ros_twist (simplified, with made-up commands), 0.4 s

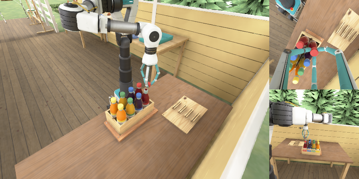R 561 -174 247, 3 1 -100, 99 13 3, 25, tips 0 -18 198, 16 10 199, -16 10 199. Base. Camera 1005 -591 721, -62 44 -66, 57 82 2

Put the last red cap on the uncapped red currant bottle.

twist: {linear: {x: 0.006, y: -0.013, z: -0.028}, angular: {x: 0.00, y: 0.00, z: 0.00}}
gripper: {position: 0.010}
thumb: {thumb_x: 0.000, thumb_y: 0.000, thumb_z: 0.000}
index: {index_x: 0.000, index_y: 0.000, index_z: 0.000}
middle: {middle_x: 0.000, middle_y: 0.000, middle_z: 0.000}
cmd_vel: {linear: {x: 0.000, y: 0.000}, angular: {z: 0.000}}
